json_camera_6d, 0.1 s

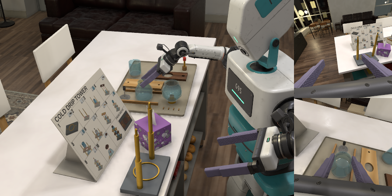R -16 -82 1995, -70 58 42, 9 -52 85, 58. L 190 158 1093, -82 21 53, 37 -50 78, 128. Base. Camera 1055, -4 -86 -52
{"right": {"position": [-0.016, -0.082, 1.995], "rotation": [-0.710, -0.632, -0.311, 0.088, -0.518, 0.851], "gripper": 0.058}, "left": {"position": [0.190, 0.158, 1.093], "rotation": [-0.429, -0.842, -0.328, 0.373, -0.496, 0.784], "gripper": 0.128}, "base": [0.000, 0.000, 0.000]}

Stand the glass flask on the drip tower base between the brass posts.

{"right": {"position": [-0.016, -0.082, 1.995], "rotation": [-0.711, -0.631, -0.310, 0.089, -0.518, 0.851], "gripper": 0.053}, "left": {"position": [0.190, 0.158, 1.093], "rotation": [-0.428, -0.842, -0.328, 0.372, -0.495, 0.786], "gripper": 0.128}, "base": [0.000, 0.000, 0.000]}
